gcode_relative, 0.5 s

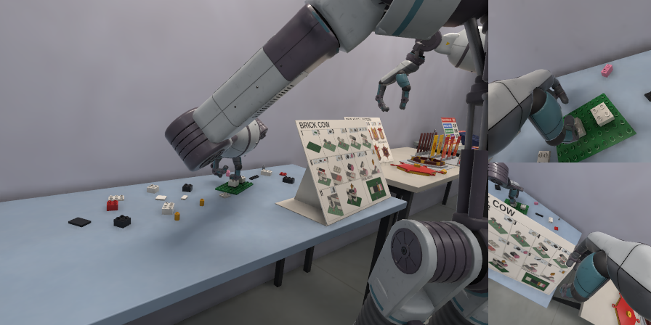R 590 -180 380, -17 -13 -98, 78 59 -22, 45, tips 21 26 153, 30 90 155, 5 91 154. L 611 448 31, 0 -2 -100, -50 -87 2, 18, tips 24 -32 131, 25 -86 135, 9 -54 93. Base. Camera -554 477 394, 97 -8 -24, -6 -99 9

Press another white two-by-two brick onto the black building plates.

T1 G91 G1 X0.0 Y0.0 Z0.0 A0.0 B0.0 C0.0 S44.6
T2 G91 G1 X2.2 Y0.5 Z32.7 A0.0 B0.0 C0.0 S46.3
T2 M100 (thumb) -1.6 16.8 3.7
T2 M100 (index) -1.9 -9.1 5.0
